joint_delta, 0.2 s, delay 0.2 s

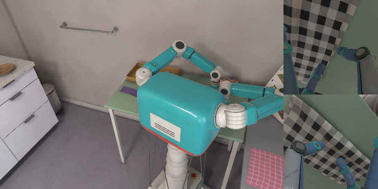R joints 78 47 -79 133 78 -84 -1, 307 -127 84, 5 1 -100, -23 97 0, 33, tips 0 -23 123, 96 0 109, 0 23 123, -95 0 110. L joints 106 19 -101 88 110 -63 -16, 401 -22 88, -5 -1 -100, 14 99 -1, 32, tips 0 22 123, 92 0 112, 0 -23 123, -96 0 108. Torso joints 422. Base. Camera -735 -468 1095, 55 55 -62, 65 -75 -9

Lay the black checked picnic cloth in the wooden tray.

R496474505496486486617499t500500500i500500500m500500500r499500499 L493480501447513491533499t500501500i504500496m500500500r501500501 B500500500
